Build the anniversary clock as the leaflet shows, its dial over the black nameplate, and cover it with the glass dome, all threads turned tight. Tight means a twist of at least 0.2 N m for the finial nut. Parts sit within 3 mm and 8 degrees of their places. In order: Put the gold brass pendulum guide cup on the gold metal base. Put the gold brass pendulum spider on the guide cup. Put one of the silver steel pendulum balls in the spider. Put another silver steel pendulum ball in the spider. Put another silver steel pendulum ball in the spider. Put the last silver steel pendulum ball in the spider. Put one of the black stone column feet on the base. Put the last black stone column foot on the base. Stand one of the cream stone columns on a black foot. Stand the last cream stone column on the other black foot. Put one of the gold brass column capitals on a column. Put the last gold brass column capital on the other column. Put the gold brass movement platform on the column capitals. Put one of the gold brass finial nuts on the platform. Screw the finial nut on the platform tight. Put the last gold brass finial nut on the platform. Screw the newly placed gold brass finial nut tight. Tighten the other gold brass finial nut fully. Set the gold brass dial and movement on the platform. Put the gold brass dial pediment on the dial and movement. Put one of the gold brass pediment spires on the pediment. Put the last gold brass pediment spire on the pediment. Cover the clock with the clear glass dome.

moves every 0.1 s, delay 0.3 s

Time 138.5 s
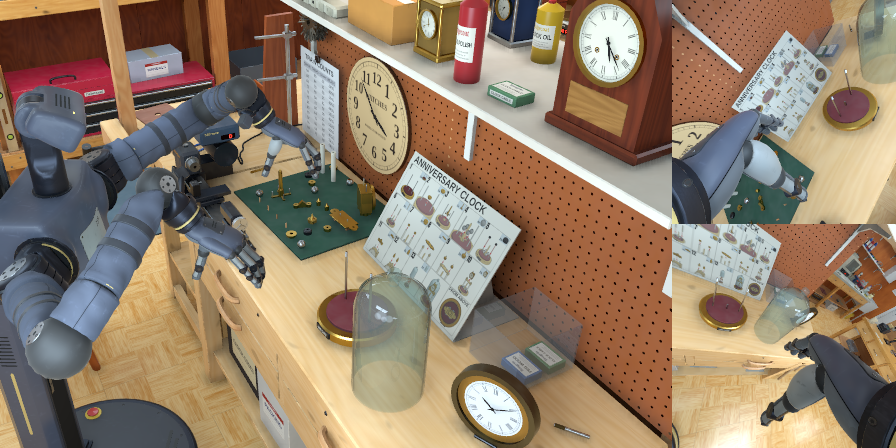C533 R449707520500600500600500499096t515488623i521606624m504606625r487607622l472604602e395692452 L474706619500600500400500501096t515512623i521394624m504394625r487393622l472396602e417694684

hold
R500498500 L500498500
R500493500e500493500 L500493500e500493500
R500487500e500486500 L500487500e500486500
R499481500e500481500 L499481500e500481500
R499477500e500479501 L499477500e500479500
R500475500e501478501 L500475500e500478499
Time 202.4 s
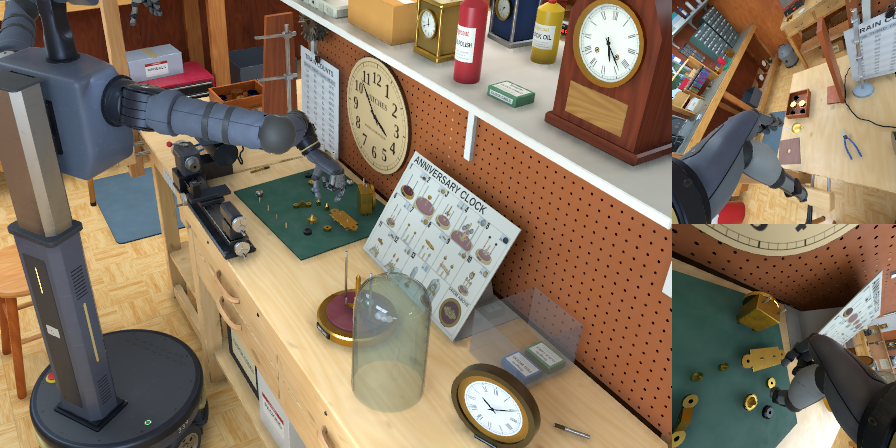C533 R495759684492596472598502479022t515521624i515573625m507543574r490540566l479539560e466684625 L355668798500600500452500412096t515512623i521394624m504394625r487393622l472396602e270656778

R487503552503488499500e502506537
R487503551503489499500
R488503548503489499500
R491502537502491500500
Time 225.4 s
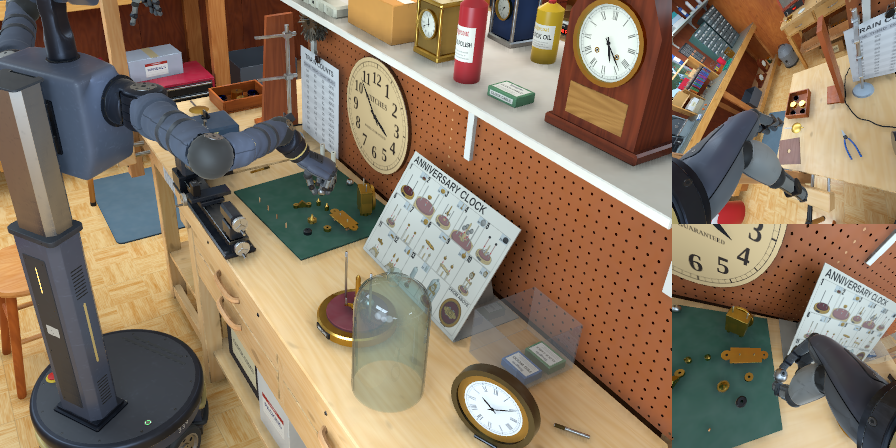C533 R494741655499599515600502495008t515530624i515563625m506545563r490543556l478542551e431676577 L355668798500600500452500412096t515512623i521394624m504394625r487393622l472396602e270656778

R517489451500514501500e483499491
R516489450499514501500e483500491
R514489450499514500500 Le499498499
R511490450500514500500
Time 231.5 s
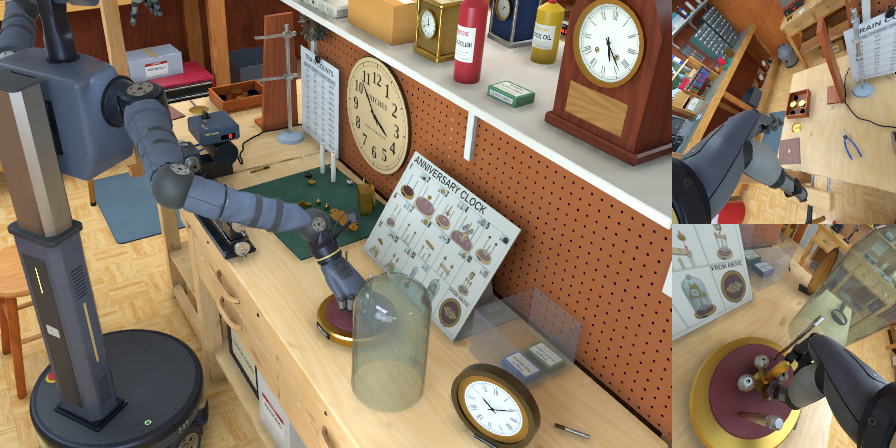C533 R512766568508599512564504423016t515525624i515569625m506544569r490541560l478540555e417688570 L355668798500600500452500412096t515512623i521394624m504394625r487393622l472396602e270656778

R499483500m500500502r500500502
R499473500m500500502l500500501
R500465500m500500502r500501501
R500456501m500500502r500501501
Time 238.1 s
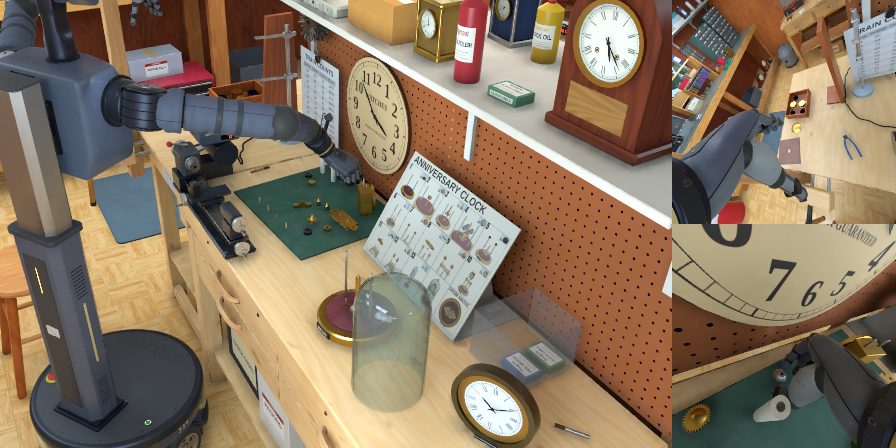C533 R512776733510596526593500463015t515525624i515567625m507544574r490540566l479539560e466694660 L355668798500600500452500412096t515512623i521394624m504394625r487393622l472396602e270655778

Rt500503499i500497499
Rt501508497i501492497m500500498r500500498l500500498
Rt501513496i502487495m500500497r500500497l501500497
Rt501514496i502486496
R500498500t501514496i502487496m500500497r500500497l501501497
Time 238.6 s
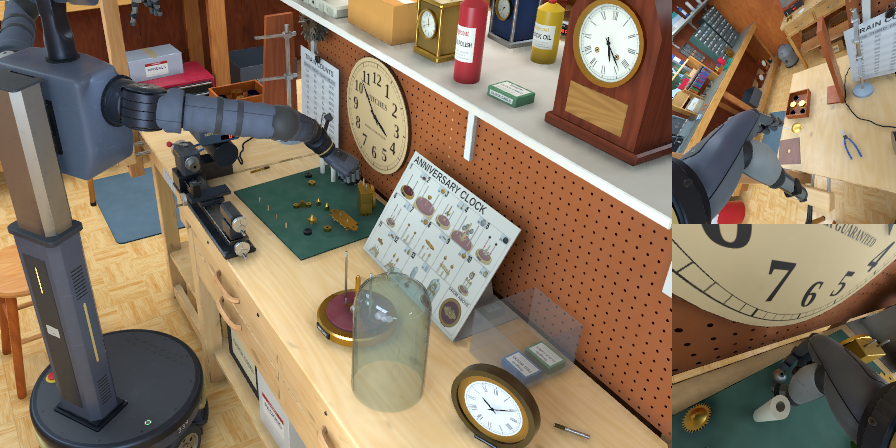C533 R512776733510596526593500463010t515528625i515563626m507544574r490540566l479539560e466694660 L355668798500600500452500412096t515512623i521394624m504394625r487393622l472396602e270655778

R500496500m500500497r500500497
R500492500m500500497l500500498
R500488500m500500497r500500497l500500498
R500486500
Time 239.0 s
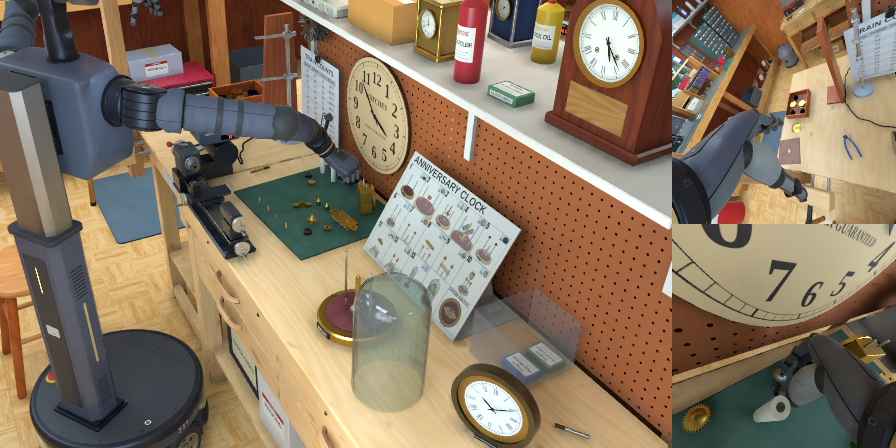C533 R512776733510596525593500463009t515529624i515562625m507544571r490540562l479540556e466694660 L355668798500600500452500412096t515512623i521394624m504394625r487393622l472396602e270656778

R500485500m500500497r500501497l500501498
R500488500
Rm500500497r500501498l500501498
hold
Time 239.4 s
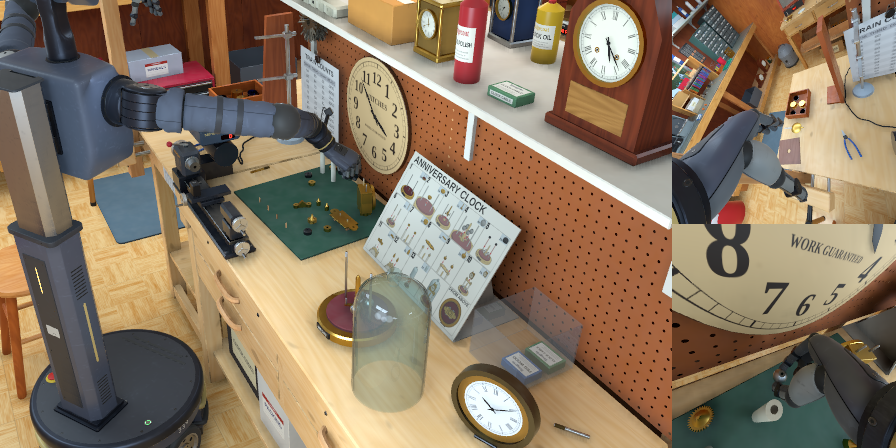C533 R512771733510596525593500463009t515529624i515562625m507544567r490540559l479540554e467692659 L355668798500600500452500412096t515512623i521394624m504394625r487393622l472396602e270655778

Rm500501498r499501499l500501498
hold
R499496500
R499488500m500500499r500502499
R500482499
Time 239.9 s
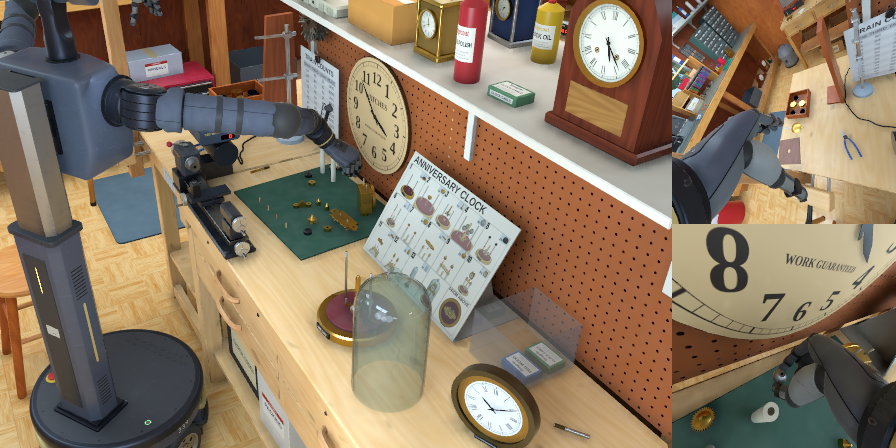C533 R512769733510596526593500463009t515529624i515562625m507545564r490541557l478542551e467691658 L355668798500600500452500412096t515512623i521394624m504394625r487393622l472396602e270655778

R501481499e502489495
R500482496
R499483492500501500500
R499486486500503500500
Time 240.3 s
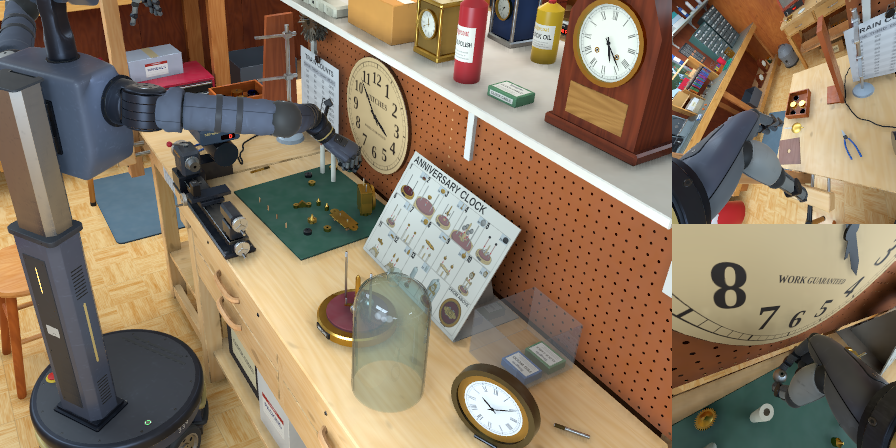C533 R512763733510596526593500463009t515529624i515562625m507545563r490543556l478542551e468689656 L355668798500600500452500412096t515512623i521394624m504394625r487393622l472396602e270655778

R499490480500504500500
R499491470500506500500
R499490459500508500500
R498488452500509501500
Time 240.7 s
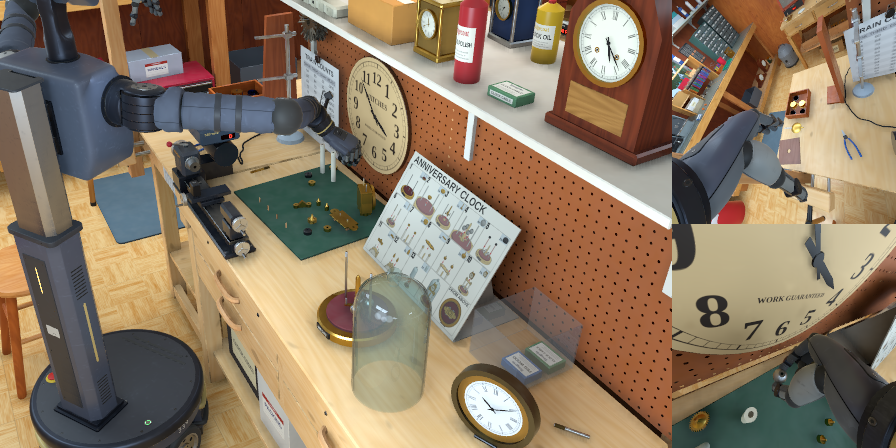C533 R511757728511596525592500461009t515529624i515562625m507545563r490543556l478542551e469685652 L355668798500600500452500412096t515512623i521394624m504394625r487393622l472396602e270656778

R498487449501510501500
R498487449501510500500
R498488449500510501500
R498488449500510501500
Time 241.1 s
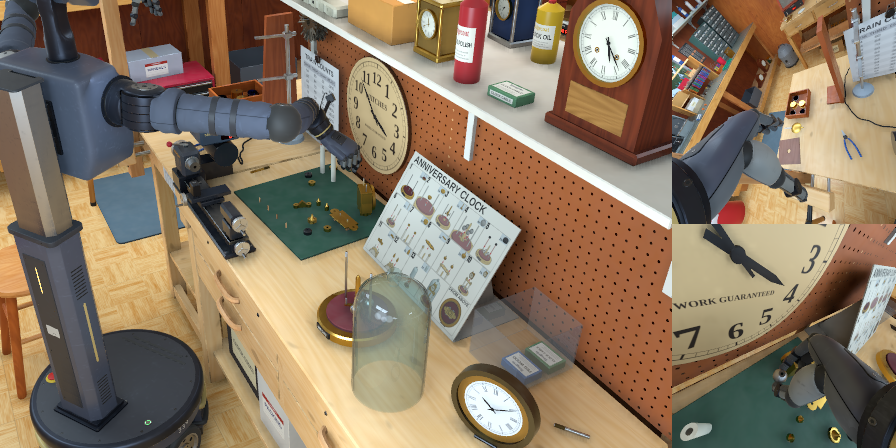C533 R511752710513596524586501450009t515529624i515562625m507545563r490543556l478542551e468683637 L355668798500600500452500412096t515512623i521394624m504394625r487393622l472396602e270656778

R498487449500510501500
R498487449499510501500
R498488449500510500500
R497488449500510500500
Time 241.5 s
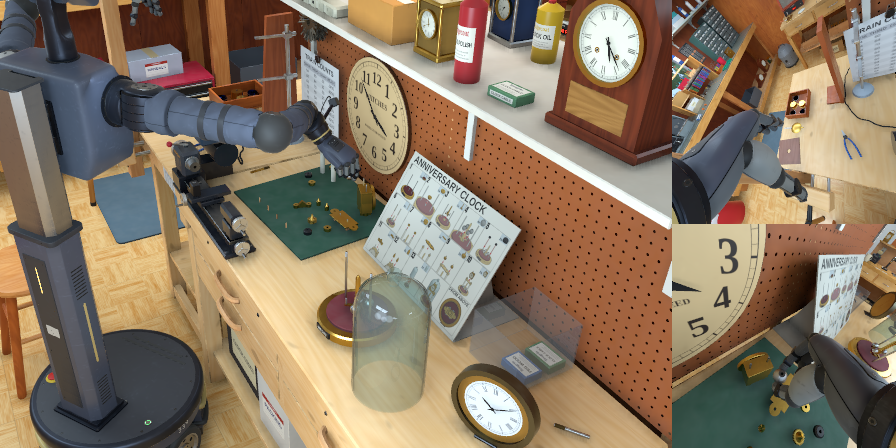C533 R510746684517596523576502435009t515529624i515562625m507545563r490543556l478542551e462679614 L355668798500600500452500412096t515512623i521394624m504394625r487393622l472396602e270656778

R497488449500510501500e477498465 Le500499500
R498488449500510501500e475500466
R498489449500510500500e474499469
R498489449500510500500e473498471
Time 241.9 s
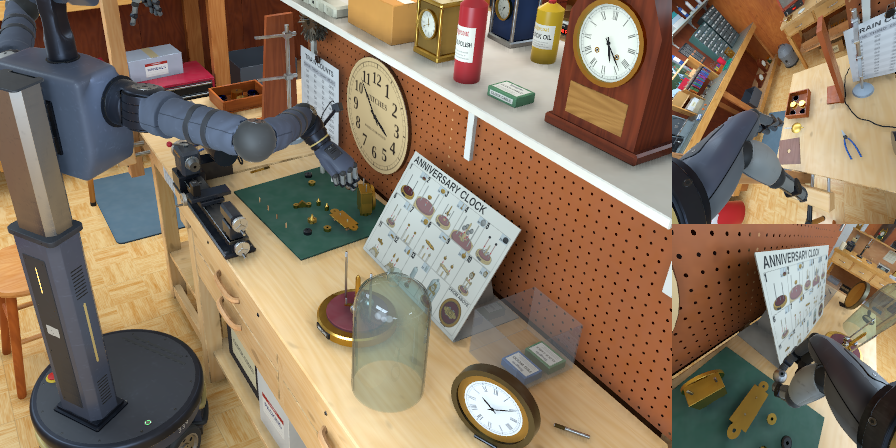C533 R509741664520596520567502426009t515529624i515562625m507545563r490543556l478542551e456677602 L355668798500600500452500412096t515512623i521394624m504394625r487393622l472396602e270656778

R498488450500510500500e472498473
R498488449500510501500e472498476
R498488449500510501500e473498479
R498489449500510500500e472497480
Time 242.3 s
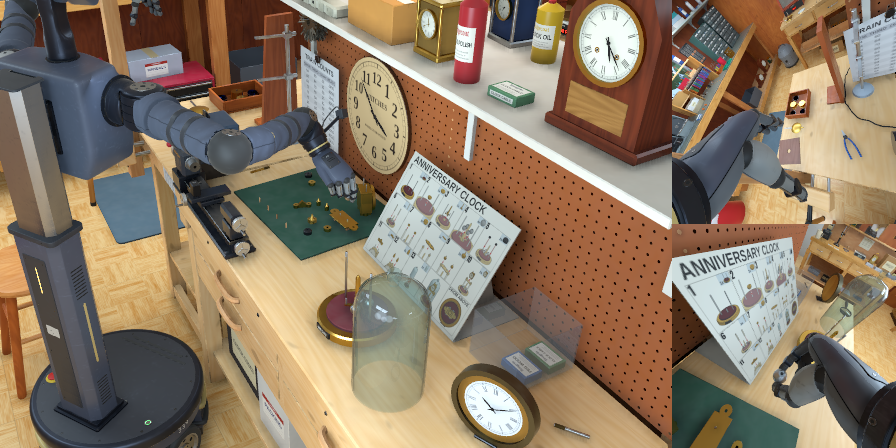C533 R508736641522596518555503416009t515529624i515562625m507545563r490543556l478542551e444677587 L355668798500600500452500412096t515512623i521394624m504394625r487393622l472396602e270655778

R498489449500510500500e473499482
R498489448500510500500
R498489448500510500500
R498490450500510500500
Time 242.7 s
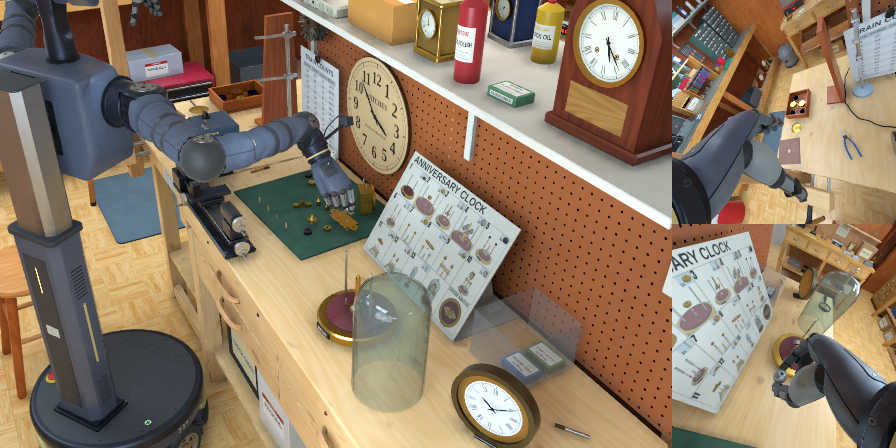C533 R507730616524596514540504408009t515529624i515562625m507545563r490543556l478542551e429676575 L355668798500600500452500412096t515512623i521394624m504394625r487393622l472396602e270655778

R498490453500509500500
R499492461500508500500
R499494473500506500500
R499499479500504500500
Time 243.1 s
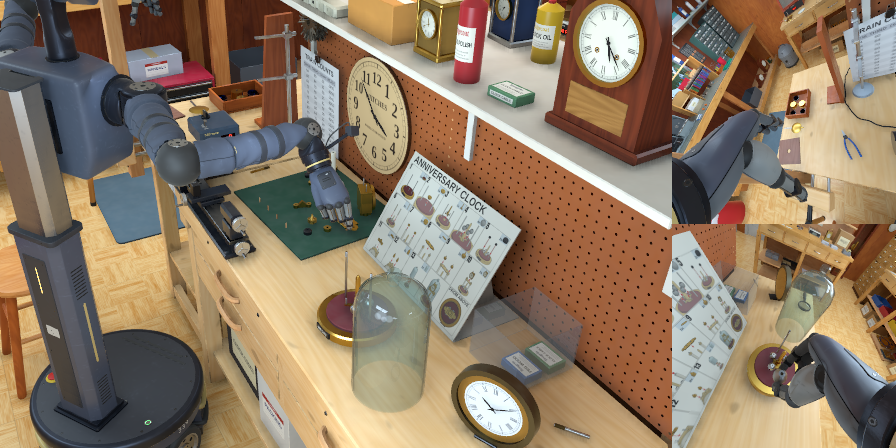C533 R507726596525596511527504404009t515529624i515562625m507545563r490543556l478542551e421675571 L355668798500600500452500412096t515512623i521394624m504394625r487393622l472396602e270655778

R499504479500504500500
R499516479500504500500e495506498
R499533482500504500500e497512498
R500545487e501514500 Le500499500
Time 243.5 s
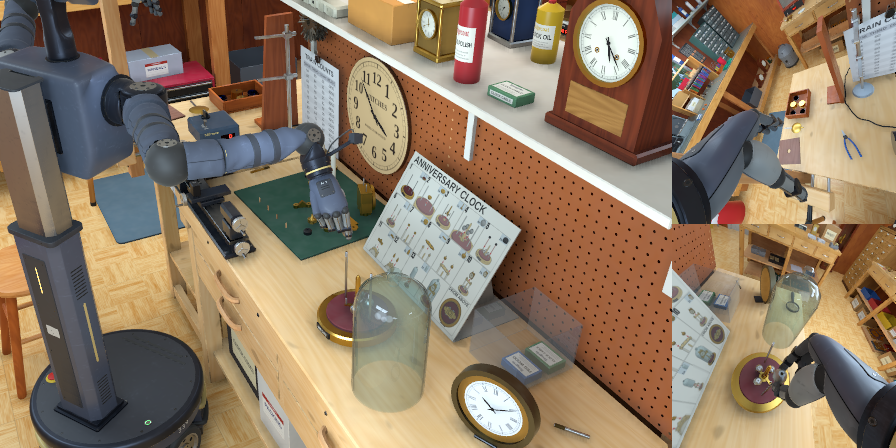C533 R506725583526596510519505402009t515529624i515562625m507545563r490543556l478542551e416674569 L355668798500600500452500412096t515512623i521394624m504394625r487393622l472396602e270655778

R500550494e504514502
R500548498
R500540500
R499531500
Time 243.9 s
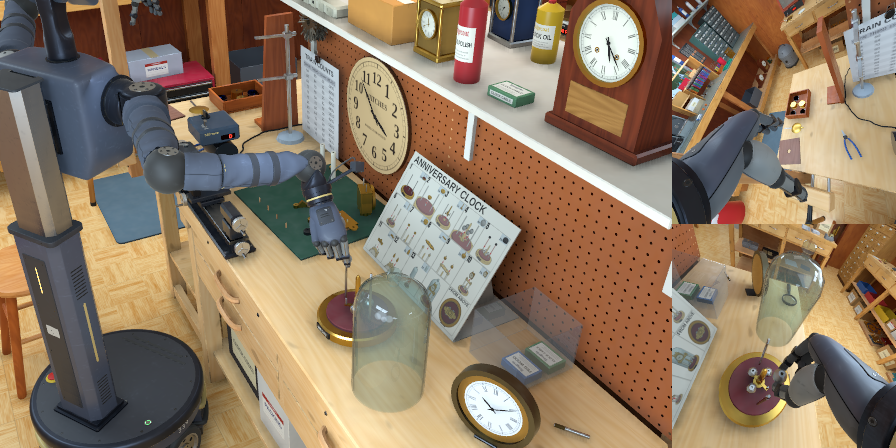C533 R506741576526596509515505401009t515529624i515562625m507545563r490543556l478542551e415678569 L355668797500600500452500412096t515512623i521394624m504394625r487393622l472396602e270655778

R499523500
R499515500
hold
hold
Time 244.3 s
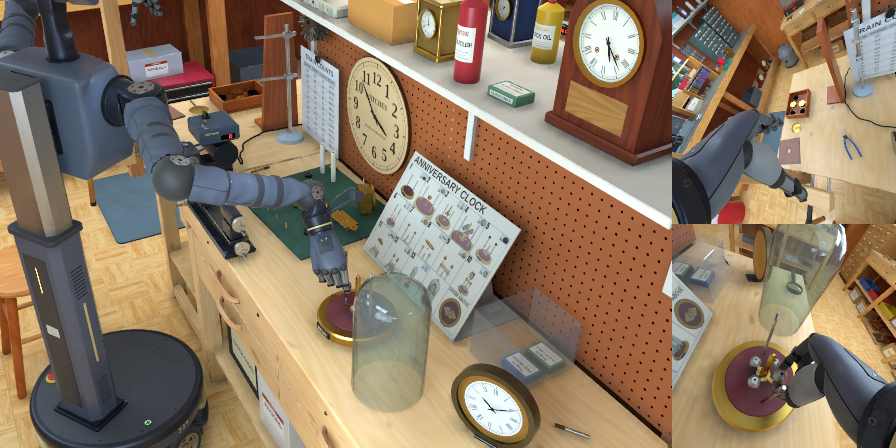C533 R506757576527596509515505401009t515529624i515562625m507545563r490543556l478542551e418683570 L355668798500600500452500412096t515512623i521394624m504394625r487393622l472396602e270655778

hold
hold
R500500500t502513497
R500502499
R500503499499501500500
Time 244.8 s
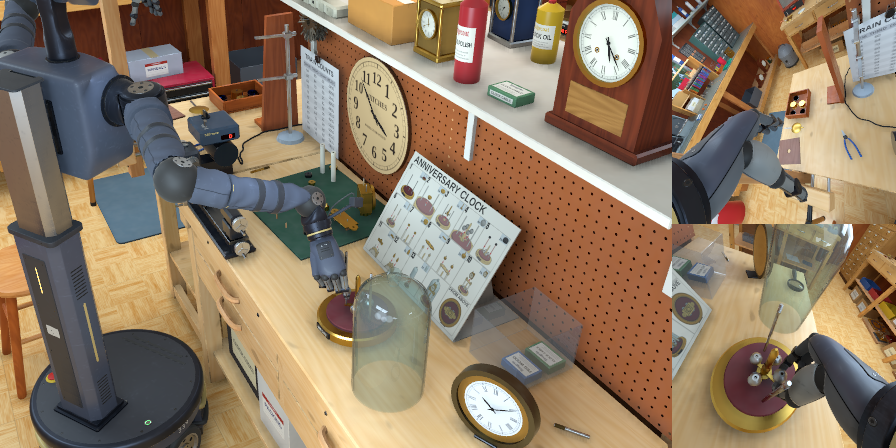C533 R506760576527596509515505401009t515529624i515562625m507545563r490543556l478542551e418685571 L355668798500600500452500412096t515512623i521394624m504394625r487393622l472396602e270655778

R500503500
R501502500
R500502500
R500502500
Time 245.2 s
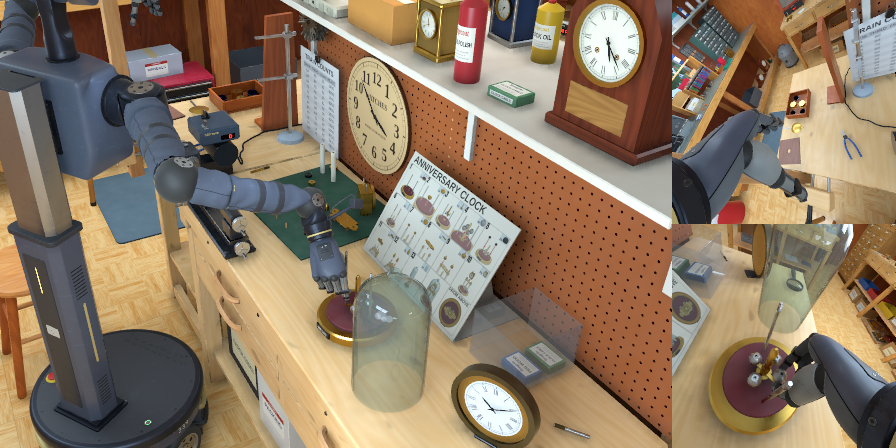C533 R506761576527596508514504401009t515529624i515562625m507545563r490543556l478542551e419685571 L355668798500600500452500412096t515512623i521394624m504394625r487393622l472396602e270655778

R500503500
hold
R500501500
hold
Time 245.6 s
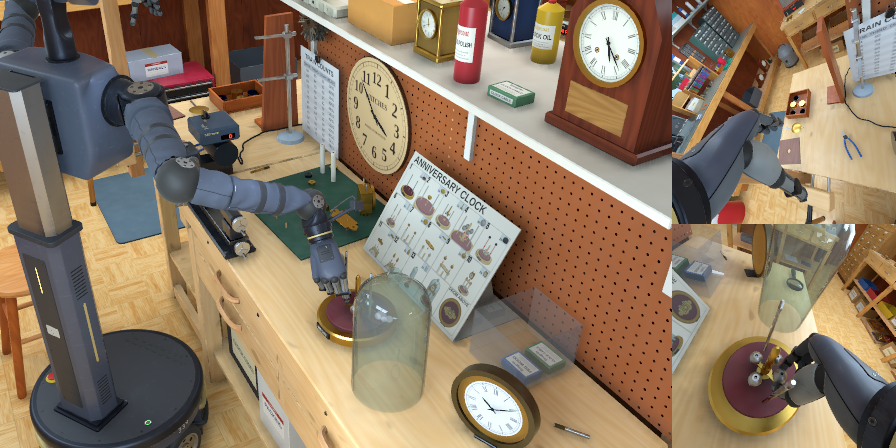C533 R506762576527596507514504401009t515529624i515562625m507545563r490543556l478542551e420685571 L355668798500600500452500412096t515512623i521394624m504394625r487393622l472396602e270655778

hold
hold
R500503500
R500507500
R499508501
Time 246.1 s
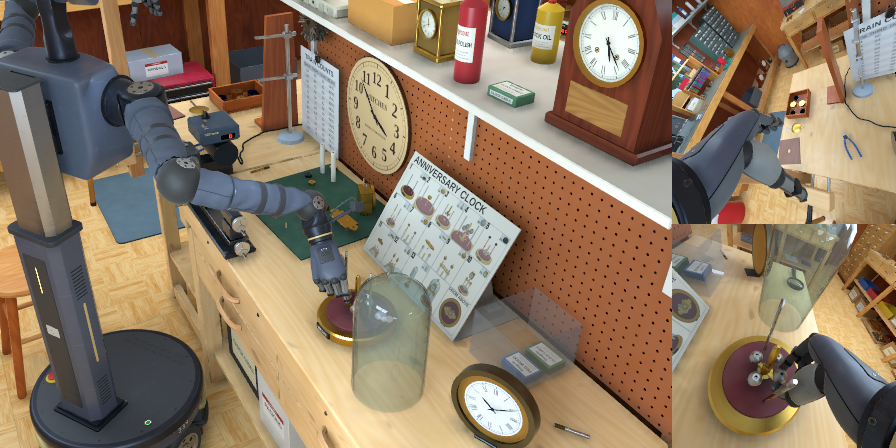C533 R506763576527596507514504401009t515529624i515562625m507545563r490543556l478542551e420685571 L355668798500600500452500412096t515512623i521394624m504394625r487393622l472396602e270655778

R499507500
R500504500
hold
hold
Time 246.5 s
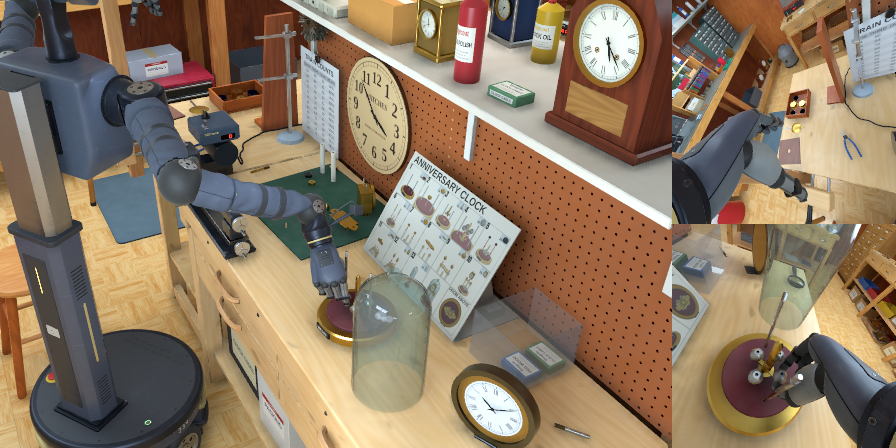C533 R506766576527596507514504401009t515529624i515562625m507545563r490543556l478542551e420686572 L355668798500600500452500412096t515512623i521394624m504394625r487393622l472396602e270655778

Rt501510498i502490497
Rt500503499i500497499
Rt500499500i500501500
Rt500498500i499502500
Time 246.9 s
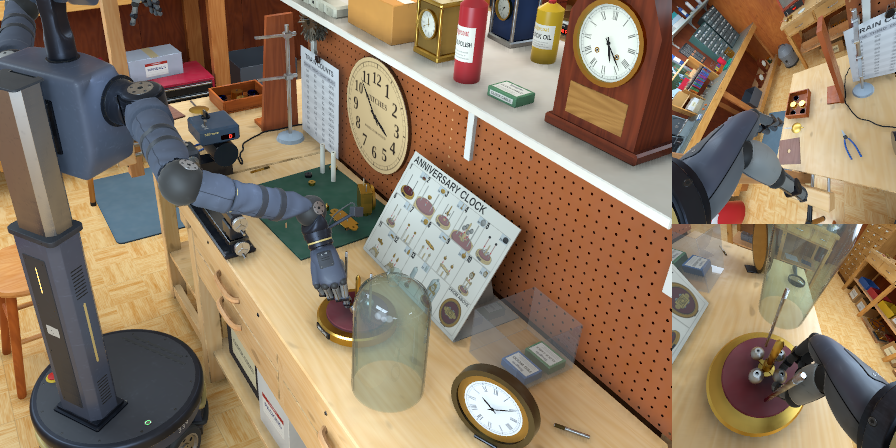C533 R506766576527596508514504401009t515529624i515562625m507545563r490543556l478542551e421687572 L355668798500600500452500412096t515512623i521394624m504394625r487393622l472396602e270655778

Rt500497500i500503500
Rt500496500i500504500
hold
Rt500499500i500503500m500499504r500499502l500499501
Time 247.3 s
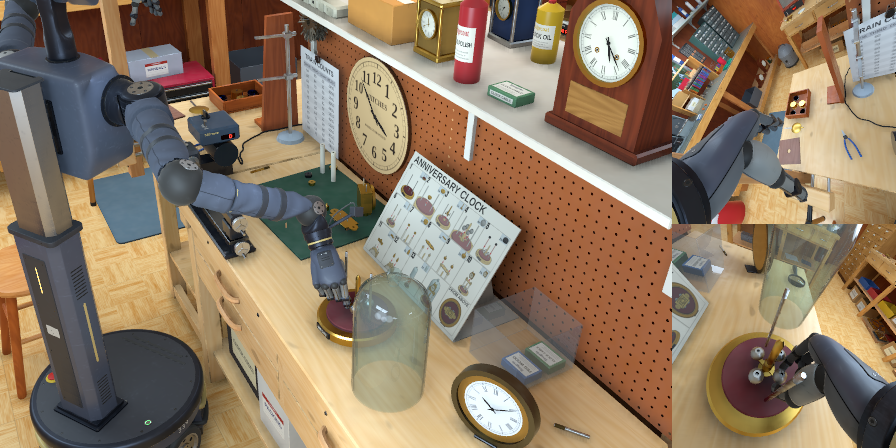C533 R506766576527596508514504401013t515526624i515564625m507545563r490543556l478542551e421687572 L355668798500600500452500412096t515512623i521394624m504394625r487393622l472396602e270655778

Ri500502500m500499506r500498506l501498505
Rr500499504l500498504
Rm499500506r500498506l501498504
Rm499500505r500499505l500499504
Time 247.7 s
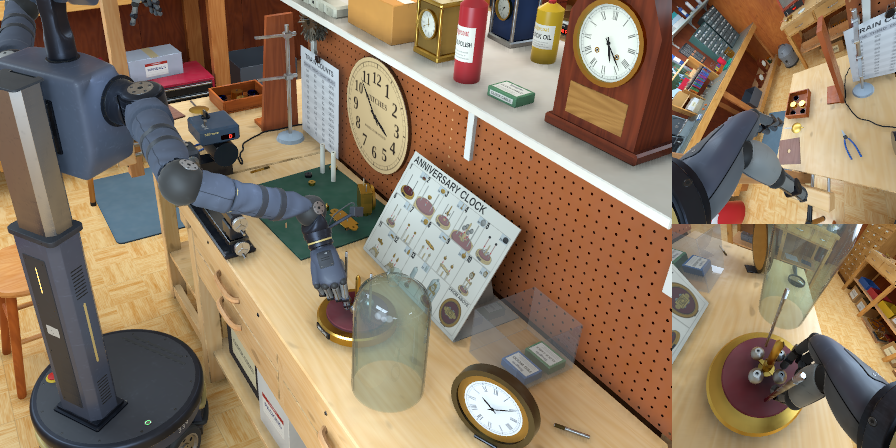C533 R506766576527596507514504401017t515524624i515568625m507544565r490543557l478541551e420687572 L355668798500600500452500412096t515512623i521394624m504394625r487393622l472396602e270655778

R500499500m499500505
R500492500m500500502
R500484500m500500502r500500501l501500502
R500475500
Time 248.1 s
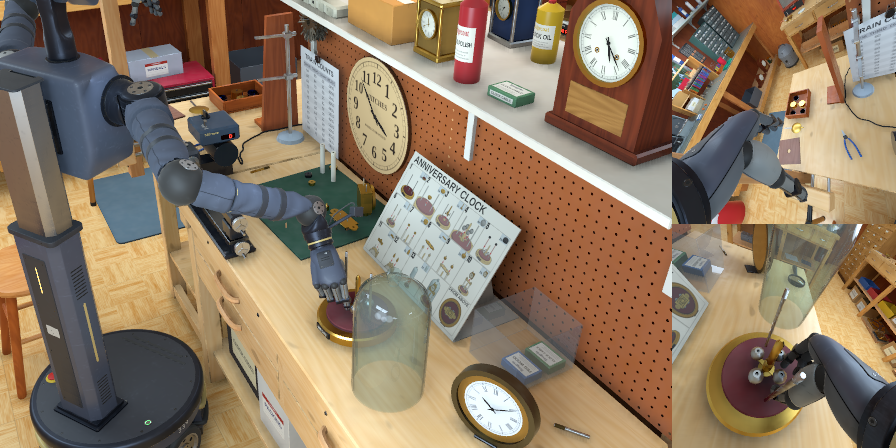C533 R506766576527596507514504401017t515524624i515569625m506543572r490540565l478539558e420687572 L355668798500600500452500412096t515512623i521394624m504394625r487393622l472396602e270655778

R500466500
R500457500e490488495
R499450501e489488495
R499448504500499500500
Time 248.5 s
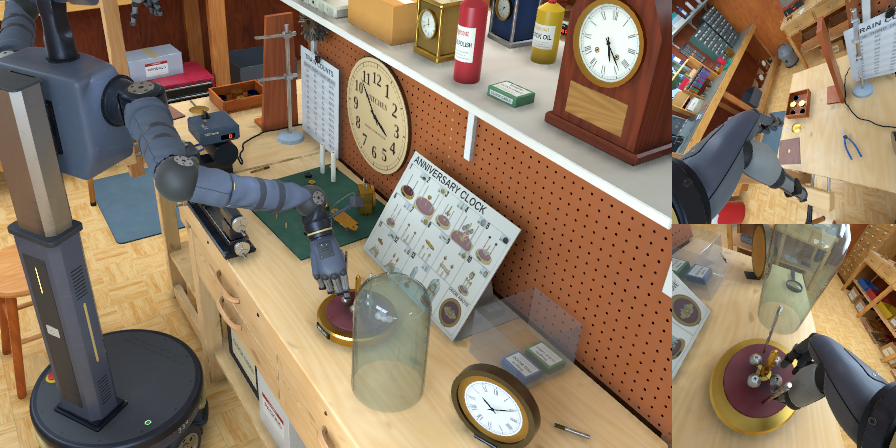C533 R506758576527596507514504401017t515524624i515569625m506543574r490540566l479539559e419684571 L355668798500600500452500412096t515512623i521394624m504394625r487393622l472396602e270655778

R499451508500498500500t500497500i500504500
R498461516500497501500
R497473522500497501500i500503500
R498487521499497501500
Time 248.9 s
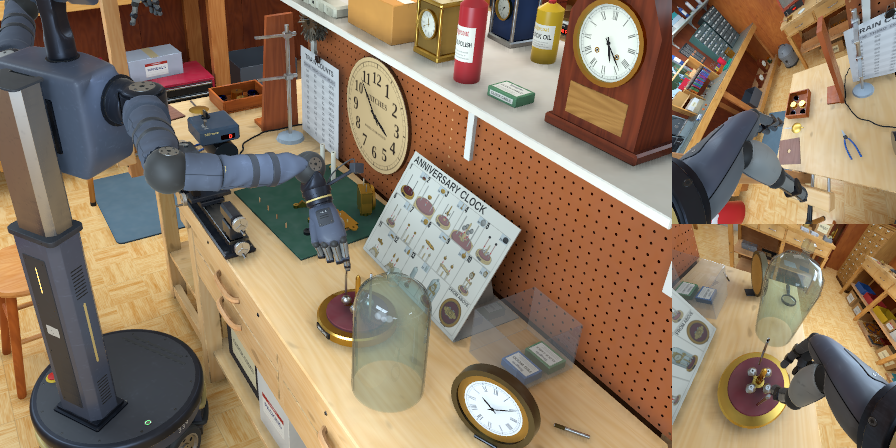C533 R506733577527596508515504401018t515524624i515570625m506543574r490540566l479539560e414676569 L355668798500600500452500412096t515512623i521394624m504394625r487393622l472396602e270655778

R498498519499497501500
R497504524500496501500
R495507533500495502500
R493508543499494502500
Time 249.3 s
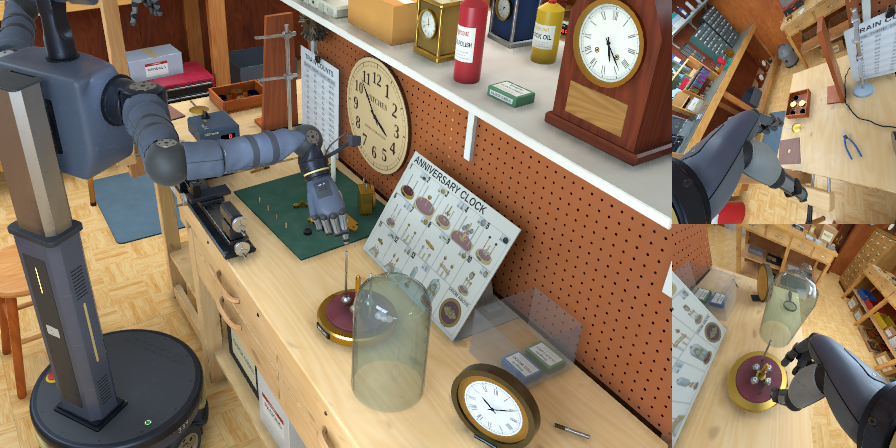C533 R505726585525596508519503402022t515521624i515573625m506543574r490540566l479539560e416674569 L355668798500600500452500412096t515512623i521394624m504394625r487393622l472396602e270655778

R492509549499493502500e521504510
R493510551499492502500e525505513
R493510551499492502500e527504515
R492510551499492502500
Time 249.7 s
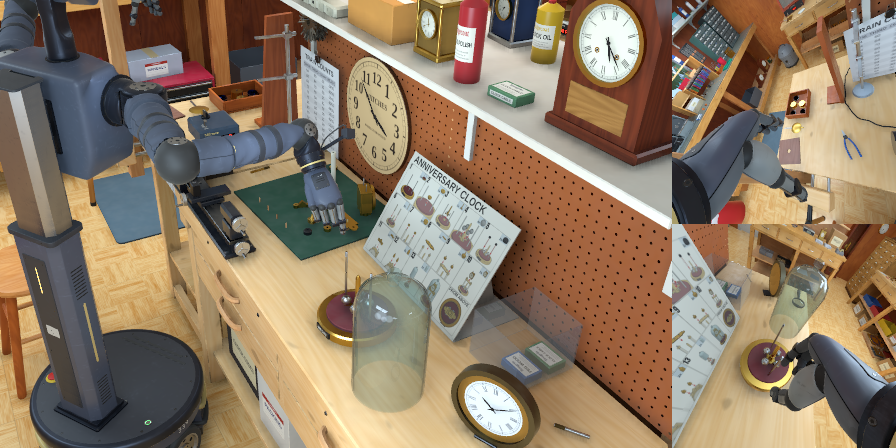C533 R502729602522597509527503404022t515521624i515573625m506543574r490540566l479539560e420674571 L355668798500600500452500412096t515512623i521394624m504394625r487393622l472396602e270655778

R492510551499493502500
R492510551499493503500
R492510552499492503500
R493510551498492502500
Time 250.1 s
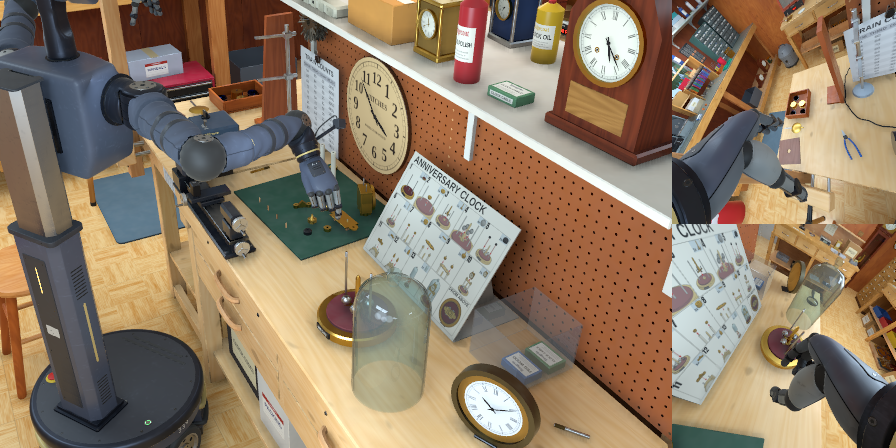C533 R499733624519598509538502408022t515521624i515573625m506543574r490540566l479539560e432675577 L355668798500600500452500412096t515512623i521394624m504394625r487393622l472396602e270655778

R493511551498492502500
R492511551499492502500e530507536
R492511551499493502500
R492510551499493502500
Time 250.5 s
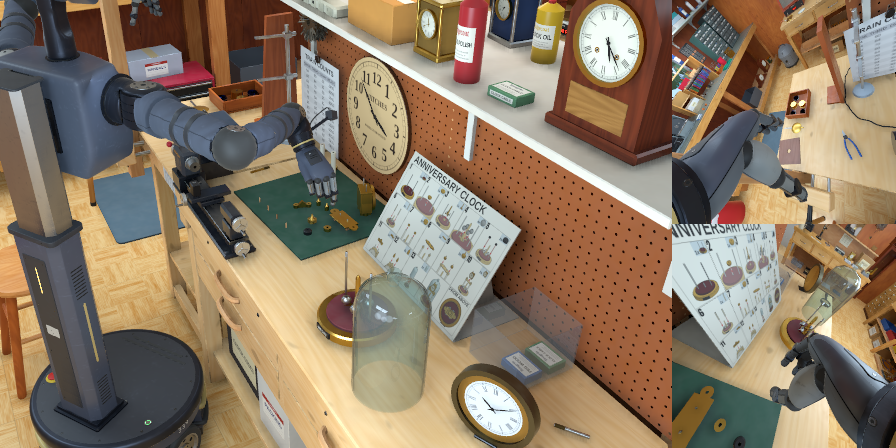C533 R495738647514599508549500413022t515521624i515573625m506543574r490540566l479539560e446676590 L355668798500600500452500412096t515512623i521394624m504394625r487393622l472396602e270655778

R492510552499492502500
R492511551498492502500
R492511551498492502500
R492511551499493502500
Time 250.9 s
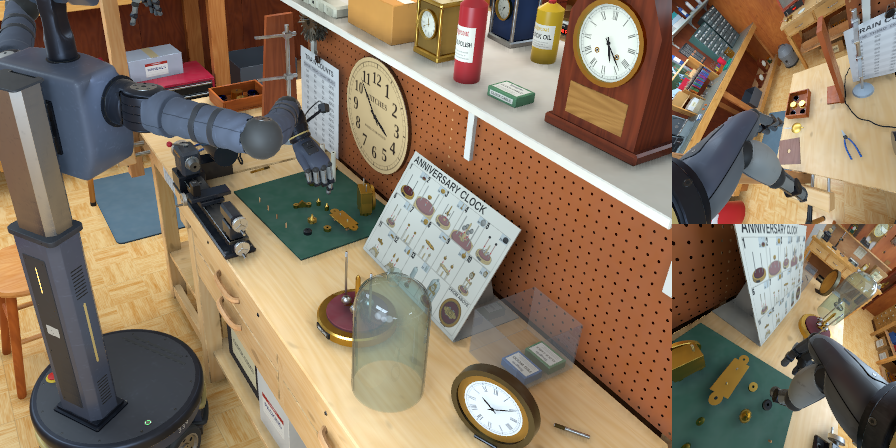C533 R491743670510599508558500419022t515521624i515573625m506543574r490540566l479539560e459678607 L355668798500600500452500412096t515512623i521394624m504394625r487393622l472396602e270655778

R492511551499493501500e510505548
R492511551499492501500e507503548
R492511551499492502500
R493511551498492502500
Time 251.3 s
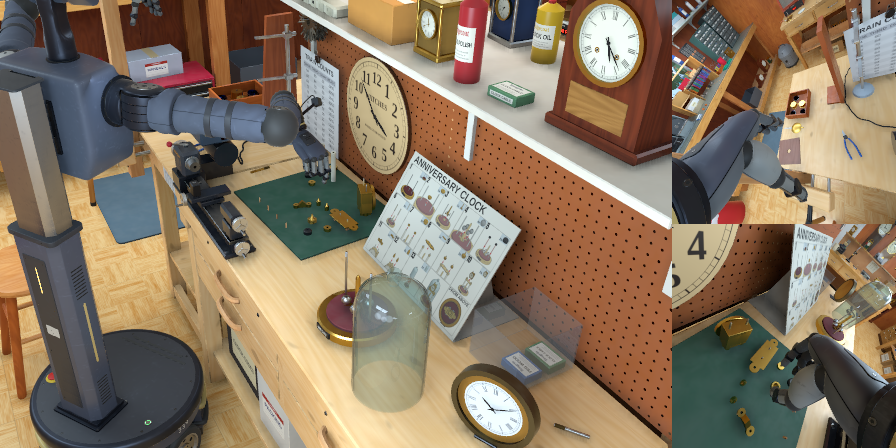C533 R487749696506600505568500427022t515521624i515573625m506543574r490540566l479539560e468682634 L355668798500600500452500412096t515512623i521394624m504394625r487393622l472396602e270655778

R492511551498492501500
R492512550499493501500
R492511550499493501500
R492511549499492501500e487506547
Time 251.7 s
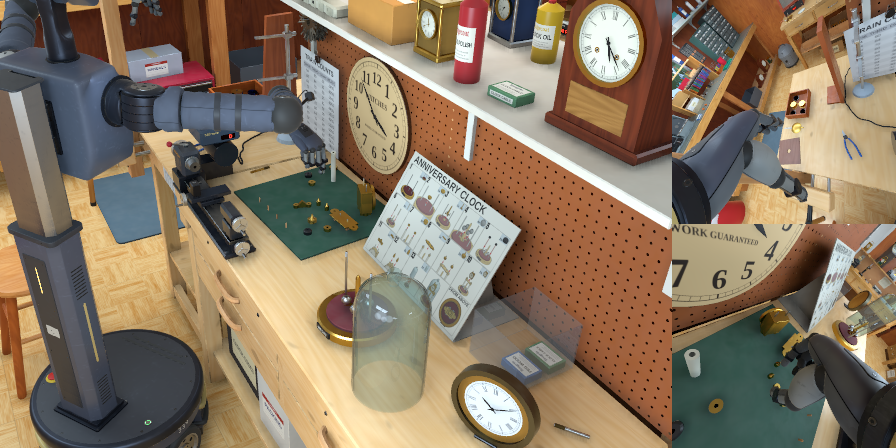C533 R484753716503600503576500435022t515521624i515573625m506543574r490540566l479539560e469684651 L355668798500600500452500412096t515512623i521394624m504394625r487393622l472396602e270655778

R492511546499493501500e485505543
R494508535499495501500
R496506523500496501500
R499509513
